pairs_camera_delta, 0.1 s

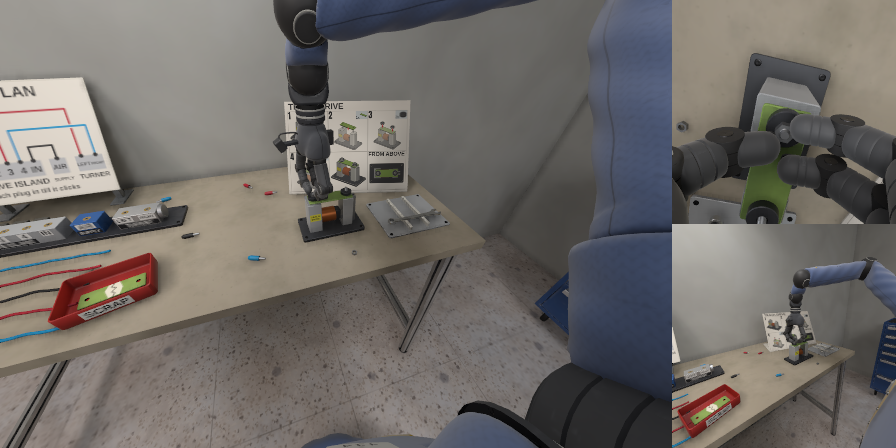R -52 -80 582, 0 76 65, -45 -58 68, 2, tips 0 -14 159, 15 13 161, -15 6 158. Base. Head -14 40. Camera 433, 0 -76 -65

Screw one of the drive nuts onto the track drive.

position x=+0 y=+0 z=+0 rotation rx=+0.0 ry=+4.1 rz=+3.4 grip=+2 thumb thumb_x=+0 thumb_y=-2 thumb_z=+0 index index_x=+0 index_y=+1 index_z=+0 middle middle_x=+0 middle_y=+1 middle_z=+0 | base forward=+0 left=+0 turn_left=+0.0
